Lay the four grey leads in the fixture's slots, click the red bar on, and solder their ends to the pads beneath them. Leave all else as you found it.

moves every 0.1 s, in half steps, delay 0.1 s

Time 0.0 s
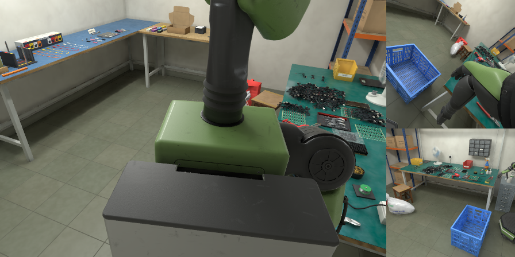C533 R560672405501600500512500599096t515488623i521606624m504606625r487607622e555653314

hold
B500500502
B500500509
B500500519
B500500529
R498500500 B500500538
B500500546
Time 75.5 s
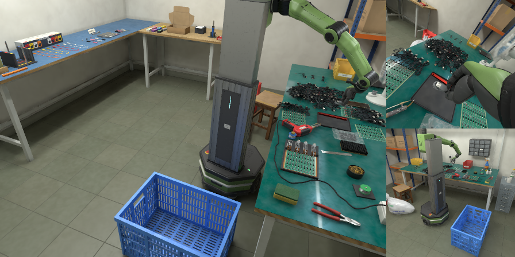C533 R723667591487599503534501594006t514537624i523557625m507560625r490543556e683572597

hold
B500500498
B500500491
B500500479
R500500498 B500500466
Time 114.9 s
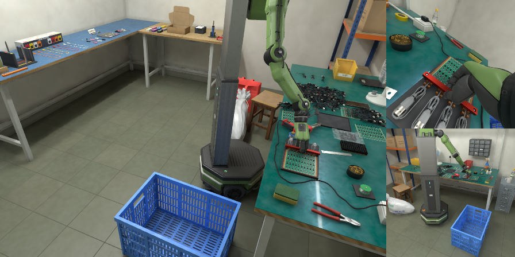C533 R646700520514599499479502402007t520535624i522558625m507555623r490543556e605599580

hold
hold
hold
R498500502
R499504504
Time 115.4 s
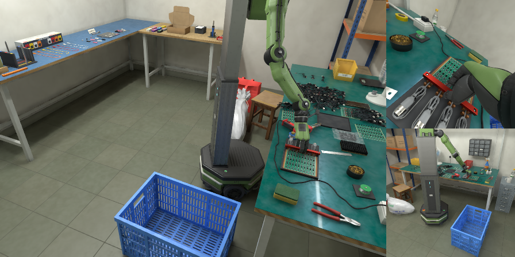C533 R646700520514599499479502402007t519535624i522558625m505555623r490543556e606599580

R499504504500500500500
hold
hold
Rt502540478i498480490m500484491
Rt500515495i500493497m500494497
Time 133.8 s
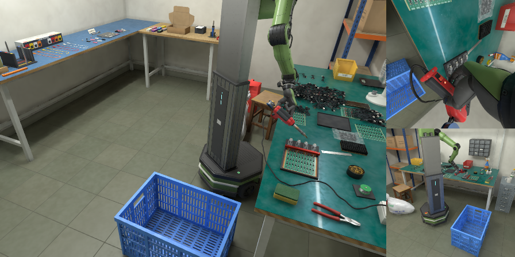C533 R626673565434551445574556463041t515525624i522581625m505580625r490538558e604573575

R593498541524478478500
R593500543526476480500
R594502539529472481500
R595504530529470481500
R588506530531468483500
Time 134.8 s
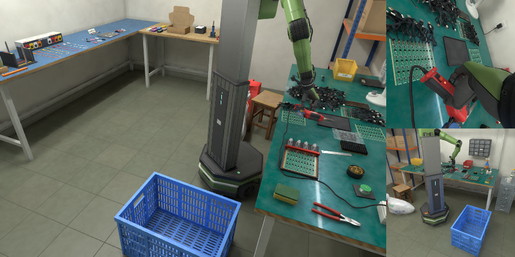C533 R668679584482593468590529533041t515524624i522581625m505580625r490538558e623565567

R497518495536470488500
R477518489536476488500
R450524478532486487500
R432530470526494486500
R436542469508500488500
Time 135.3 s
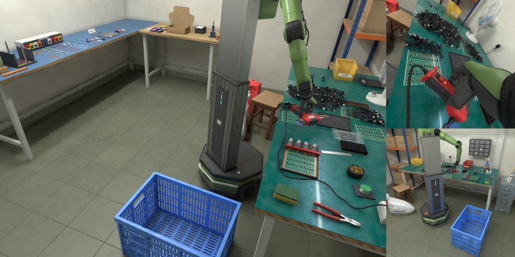C533 R663685582496600495582506556041t515524624i522581625m505580625r490538558e619567569

R458552476492504490500
R486558493485504489500
R504560507485502489500
R509550512488500490500
R504536507490500494500
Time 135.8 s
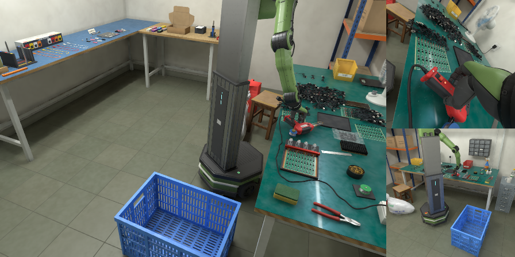C533 R657699579506599490584500555041t515524624i522581625m505580625r490538558e611582579

R500518502
R500506500
hold
hold
R500502500t502530489i499483497m500484496
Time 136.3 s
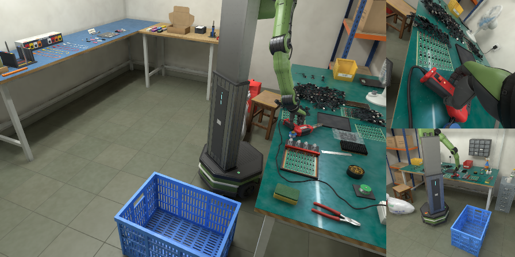C533 R657702579508599487583500555041t515524624i522581625m505580625r490538558e611587584

Rt499500500i500499500m500499500
Rt500499500i500501500m500501500
Rt500498500i500503500m500502500
R497500497t501500499i500501500m500501500
Rt501494499i500504500m500504500r500500502
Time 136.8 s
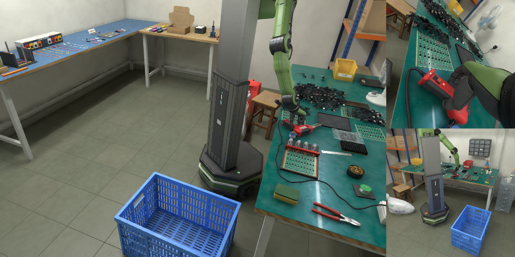C533 R657702579508599487584500555054t515517624i522587625m505586625r490538558e611588584

Rt500488499i501508500m501507500r500501504
Rt500488500i501507500m501506500r500501505
Rt500495501i501503500m501505500r500501504
Rt500501501i501497500m500499500r500501504
Rt500503500i500494500m500495500
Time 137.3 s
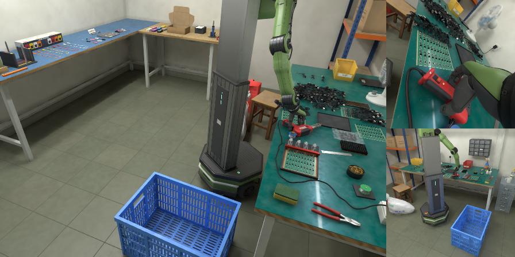C533 R657702579508599487584500555074t515506624i523595625m506594625r490539564e611588584

Ri500493500m500493500
Rt500501500i500493500m500493500r500501500
Ri500494500r500501500
Ri500495500m500495500
Ri500496500
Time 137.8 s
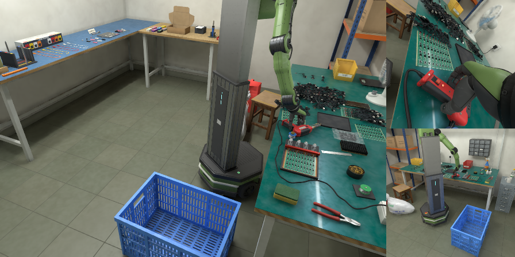C533 R657702579508599487584500555063t515508624i524587625m506586625r490540566e611588584

Rt500505500i500499500m500499500
R500500500502502500500i500501500m500501500
R502500500t500505500
R504498501502504500500t500504500
R504498501502504502500t501513499i499492500m500492499
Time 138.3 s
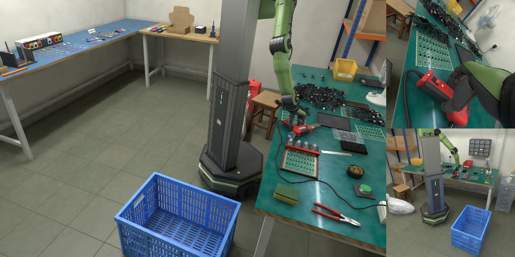C533 R657702579508599487584500554059t515512624i524587625m506586625r490540566e611588584

Rt503537490i498479498m500480495r500500497
Rt506556476i497468494m499470491
Rt506555473i498470493m499473491r500500497
Rt506554471i498466490m499469489r500500497
Rt506553470i498465489m499469488
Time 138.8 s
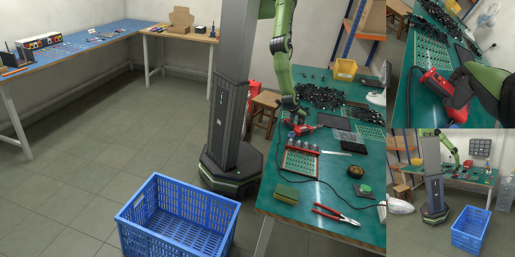C533 R657702579507599488585500553041t516523624i523580625m506578624r490540562e611588584

Rr500500497
Rt507555469i497467490r500500497
R500492498502500500500
R502474498505498503500m499470488r500501498
R501454496510498506500
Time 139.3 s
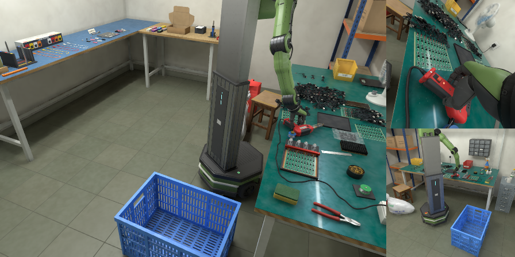C533 R657701579507599489585500553041t516522624i524579625m506577625r490541558e611587583

R499442494512500510500
R503436497513498512500t507555468r500501499
R523434509513496512500
R547440520505496511500
R569452524487498513500
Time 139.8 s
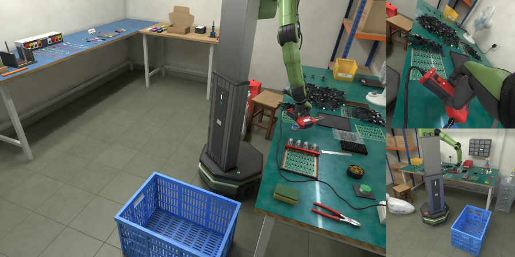C533 R660686580498600500584502555041t515522624i525578625m507577625r490542556e614572572

R568466520470506513500
R547478516464516512500
R518484508463526510500
R499484496461530509500
R487482480459530507500
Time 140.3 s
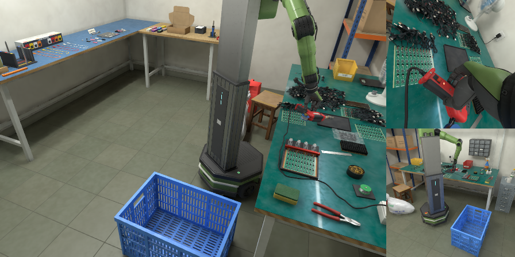C533 R671678582484596475588525540041t515522624i525578625m508578625r490542556e627562566

R480480465459528507500
R462484457459528509500
R437488456462530512500
R417492459464532514500
R408494461467532515500
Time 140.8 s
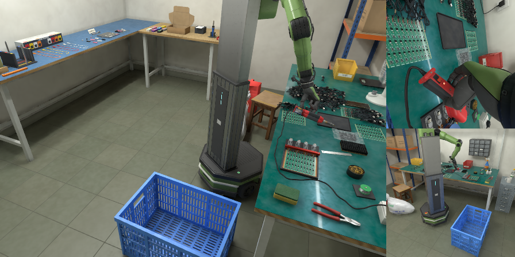C533 R660674572466580450591541504041t515522624i525578625m508578625r490542556e623563566

R408496461469528517500
R409496457471524519500
R410498454473522518500
R407504457478520519500
R406506461482518520500
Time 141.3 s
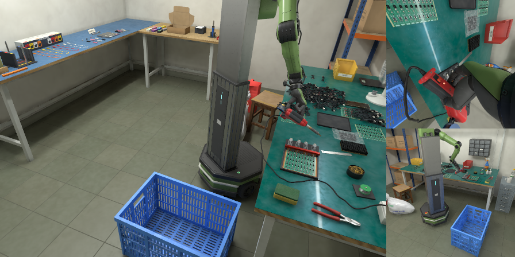C533 R635673560443559443581551471041t515522624i525578625m508578625r490542556e612568570

R406508461484516520500
R410508462484514520500
R414508463486514519500
R437514473491510514500
R475526489497508505500
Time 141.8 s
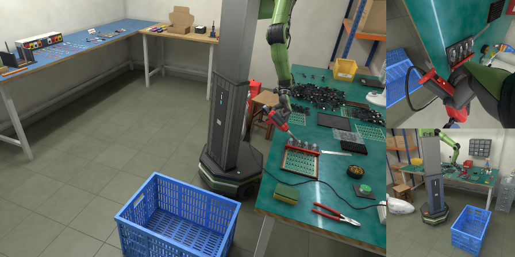C533 R611675550427540445567559454041t515522624i525578625m508578625r490542556e602572575

R505528503
R510516506
R505504503500500500500t509555468r499501499
hold
R500498500
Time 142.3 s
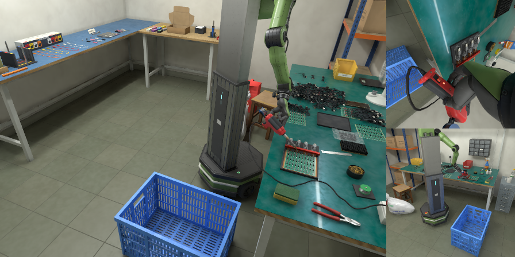C533 R610680550425540447565559452041t516522624i525578625m508577625r490543556e601577578

Rm497470489r500498501
Rr501494503
hold
hold
hold
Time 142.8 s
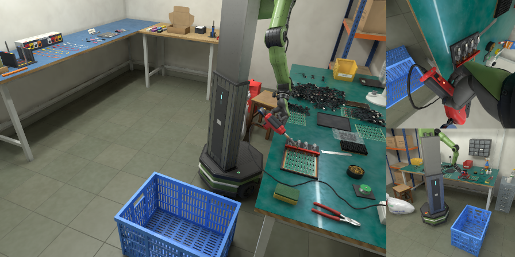C533 R610680550425540447565559452041t518522624i523579625m505576625r490538558e601577578

hold
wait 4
R503514503500502502500
R503530505502502502500
R505534505502502502500
R502526502
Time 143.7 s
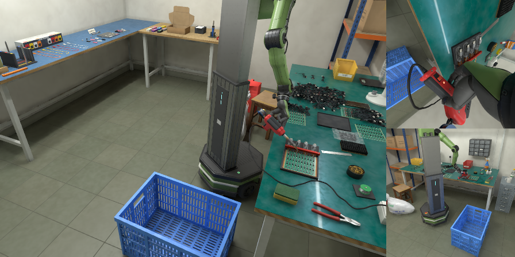C533 R610683550424540448564560452041t518522624i523579625m505576625r490537559e602580580

R502520502500502502500
R502512500
R502504502500500500500
R500500502
hold
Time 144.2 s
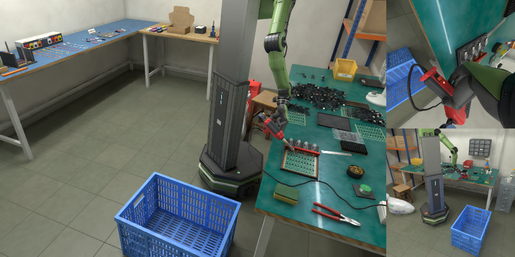C533 R611688551423539449563561452041t518522624i523579625m505576625r490537559e604585583

hold
hold
hold
hold
hold
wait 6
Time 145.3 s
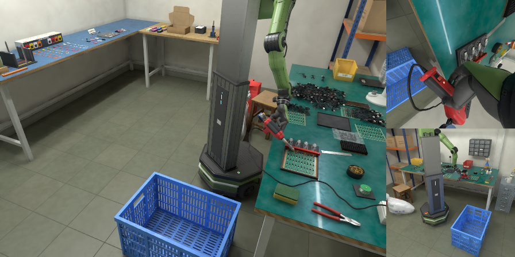C533 R611688551423540450563561452041t518522624i523579625m505576625r490537559e603585583

hold
R496478501498498500500
R494456499496498499500
R498442500495496497500
R512444508499492494500
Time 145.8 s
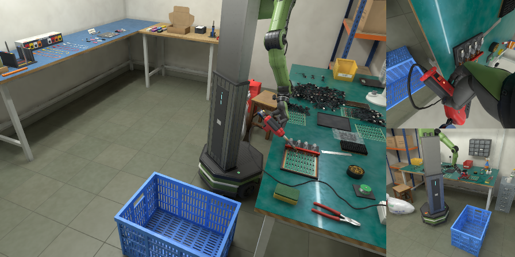C533 R610682550424540448564560452041t518522624i523579625m505576625r490537559e602581581

R546460523506488490500
R579480534512484487500
R598488536513480487500
R601488533513476487500
R599494532517476486500
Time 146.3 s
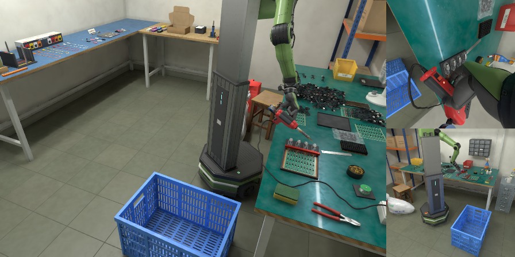C533 R628675557437551442576556467041t518522624i523579625m505576625r490537559e606572573

R597500534523476483500
R594504537528476479500
R593506541531474481500
R594504539531472481500
R594504535533470483500
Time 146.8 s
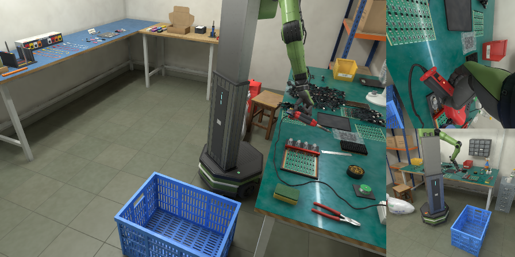C533 R654677566461573445589546498041t518522624i523579625m505576625r490537559e617568569

R576506537537470484500
R554512541540472487500
R532516536541472489500
R517514529541470489500
R500512518541470489500
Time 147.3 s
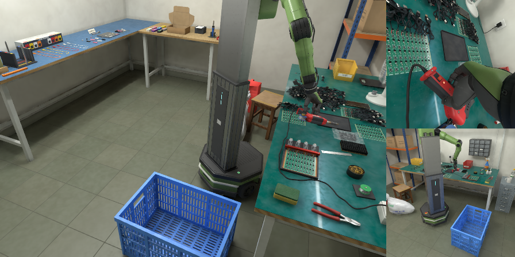C533 R670681576483593467589528535041t518522624i523579625m505576625r490537559e625564567

R484510512540472487500
R455518508540480485500
R428526506535490484500
R427540495515498486500
R448550487495502489500
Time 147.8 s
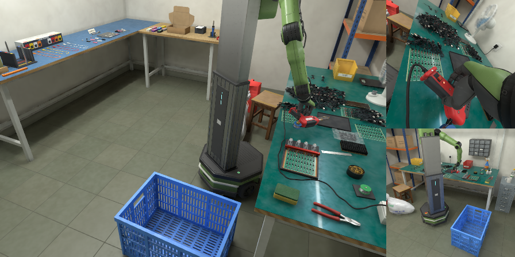C533 R660686579499600498582502556041t518522624i523579625m505576625r490537559e617570570

R480560494487504488500
R501562506485502489500
R509552512488500490500
R504536507490500494500
R500520502
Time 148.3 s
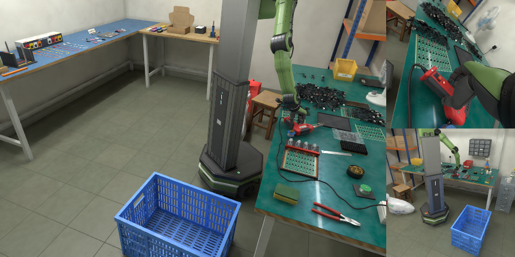C533 R657701579508599489583499555041t519521624i523579625m505576625r490537559e611585581

hold
hold
hold
R500502498t502532489i499483497m499485496
Rt499500500i500499500m500499500
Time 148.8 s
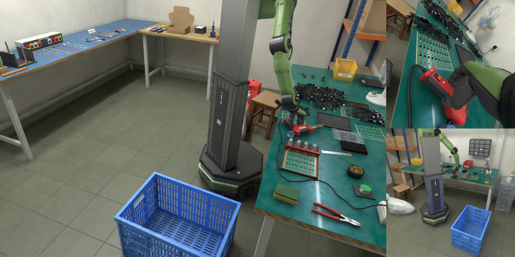C533 R657702579509599487583500555041t518522624i523579625m505576625r490537559e611588584

Rt500499500i500501500m500501500
Rt500498500i500502500m500502500
Rt500500499i500501500m500501500
Rt500494499i500504500m500504500r500501502
Rt498489499i501509499m501508499r500501504
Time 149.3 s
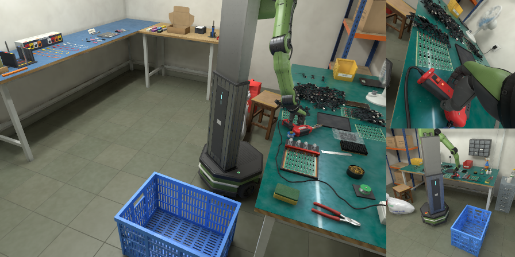C533 R657702579509599487583500555056t518514624i523586626m505584626r490537559e611588584

Rt497491500i501509500m501508500r500502506
Rt497497501i501504500m501505500
Rt499502500i500497500m500498500r500501503
Rt500504500i500493500m500494500r500501502
Rt500503500i500493500m500494500
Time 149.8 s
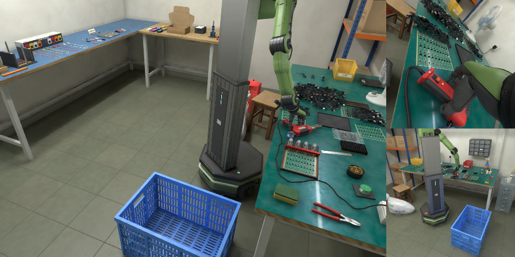C533 R657702579509599487584500555069t515507624i524592625m506590625r490540565e611588584

Ri500494500
hold
Rt500504500i500499500m500496500
R498500498502504502500t500505500i500501500m500495500
R498498498505510503500m501500500
R498498498505512505500t499504500m500501500
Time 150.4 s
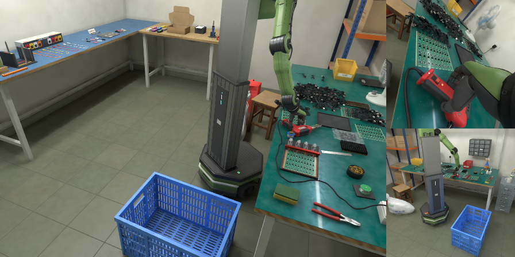C533 R657702579508599488585499553059t515512624i524587625m506584625r490540566e611588584

R498498498503508505500t500511499i499493500m500494499r500500499
R500500500502504502500t503534492i499481499m499480496r500500497
R500500500t506553478i498469495m499469490
Rt507555473i498469493m499470489r500500497
Rt507554470i497466490m499468487r500500497
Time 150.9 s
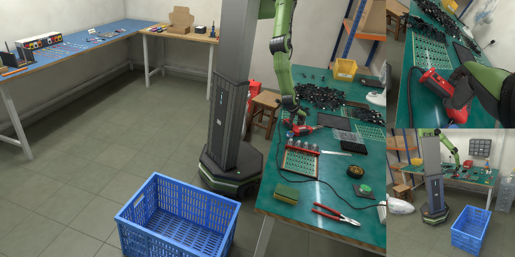C533 R656702578505599490587500549042t516522623i523580625m506578625r490540563e611587583

Rm499467487r500500497
Rr500500497
Rt507554469r500501497
hold
R500496498500500502500
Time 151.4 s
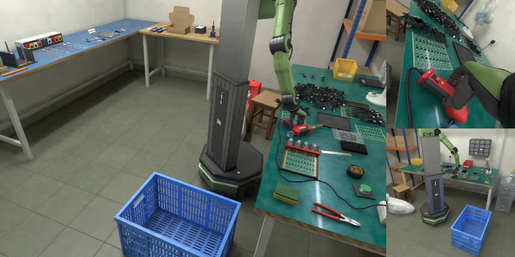C533 R657702579505599490587500549041t516522624i524579625m510577625r490541559e611587583

R500478498505500503500r500501498
R499460496508500507500
R497446495512498508500
R499438496514498509500t508555468i497469491r500501499
R517436504514498509500
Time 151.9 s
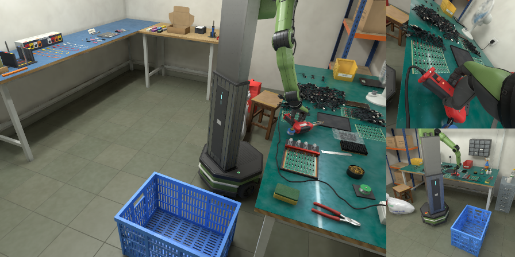C533 R656694578500600497587501549041t516521624i524578625m510577625r490542556e611580577

R544442513510496508500
R574456509493498508500
R586468500477502507500
R574478492465512508500
R550486487459522509500
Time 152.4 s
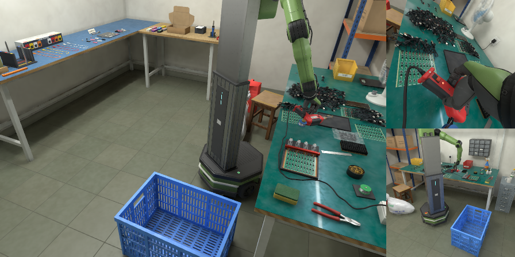C533 R671682578492599492586511549041t516522624i525578625m510577625r490543556e623566568

R523488485459528509500
R502488481461530509500
R488486472459530509500
R478484464457528509500
R457482462457526511500
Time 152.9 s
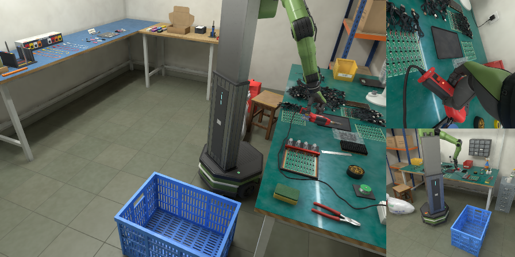C533 R673678571478590461594530518041t516522624i525578625m510577625r490543556e627564567

R436482461458524515500
R421484456459522517500
R415488449462522521500
R413490449466518522500
R410492452469514525500
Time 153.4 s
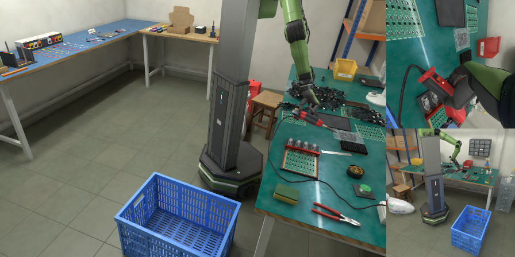C533 R654674559456567440588545485041t517522624i525578625m510577625r490543556e621567569

R407498457475512526500t508555468m495467486
R404504464479512525500
R404504464483512524500
R406504463484512522500
R410506462486512521500
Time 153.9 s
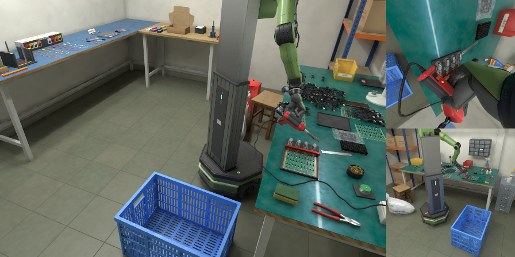C533 R629673548437543435574558466041t520521624i525578625m513577625r490543556e611571572

R421510468487510517500
R457522483496508509500
R493530497500504500500
R510522506502502498500
Ri496470491
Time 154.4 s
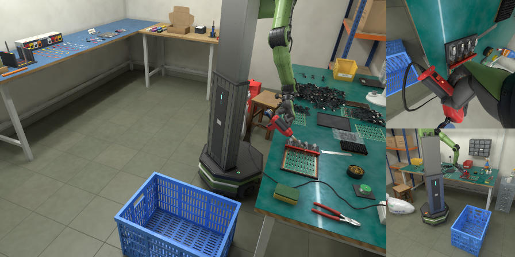C533 R616678543428533439565563458041t520521624i525578625m512576625r490543556e606577577

R500500502
hold
hold
Rm493467486r500495503
hold
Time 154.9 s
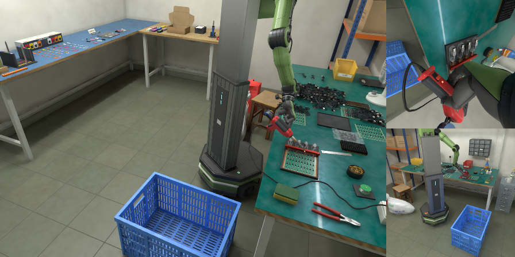C533 R616678543428534439565563458041t520521624i526578625m512576625r490543556e606578578

Ri496471492
Rt504556467
hold
hold
hold
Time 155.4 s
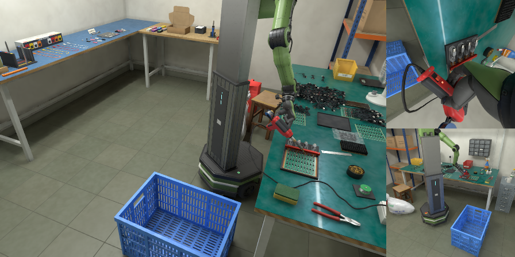C533 R616678543428534439565563458041t519521624i528578625m513577625r490538559e606578578

hold
hold
R502504491
R506508482
R505512487
R503514497
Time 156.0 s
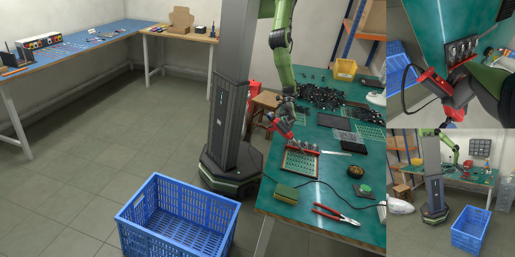C533 R617680541428534439565563458041t519521624i528578625m513577625r490538559e607579578

R502512502500500502500
R502508502
R500504500
hold
hold
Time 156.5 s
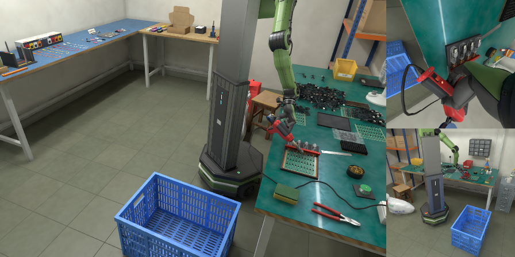C533 R617682540428534439565564458041t519521624i528578625m513577625r490538559e608582580

hold
hold
hold
hold
hold
R501500504
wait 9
